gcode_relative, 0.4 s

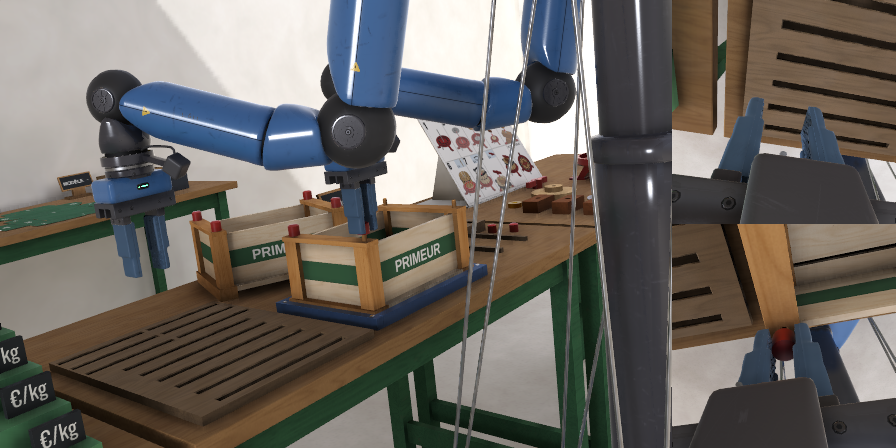R 310 77 149, 0 0 -100, 1 -100 0, 19. L 407 411 167, 0 0 -100, 2 -100 0, 34. Base. Camera -489 939 383, 69 -70 -19, -72 -68 -13

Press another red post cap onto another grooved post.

T1 G91 G1 X-0.2 Y-0.7 Z-13.1 A0.0 B0.0 C0.0 S0.0
